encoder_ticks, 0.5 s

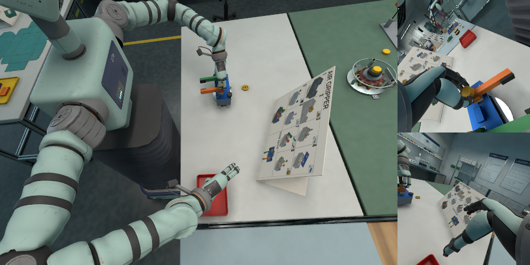R joints 109 105 -142 123 -138 -17 -107, 387 -307 1086, 14 50 -85, 88 32 34, 81, tips 13 -10 103, 18 89 104, 3 90 105. L joints 46 54 -51 106 104 -69 -11, 422 131 989, 0 1 -100, -18 98 1, 20, tips 11 -23 104, 18 -55 105, 3 -55 105. Torso joints 359. Base. Camera 386 -480 1714, -9 46 -88, 99 -3 -12
3286,3248,437,3443,482,1855,833,81,13,-10,103,18,89,104,3,90,105,2571,2664,1471,3254,3236,1258,1920,20,11,-23,104,18,-55,105,3,-55,105,359,0,0,2048

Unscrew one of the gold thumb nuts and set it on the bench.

3285,3247,438,3442,483,1854,833,81,13,-10,103,18,89,104,3,90,105,2509,2634,1468,3445,2744,1087,2859,5,16,-33,102,18,-49,103,4,-54,103,359,0,0,2048
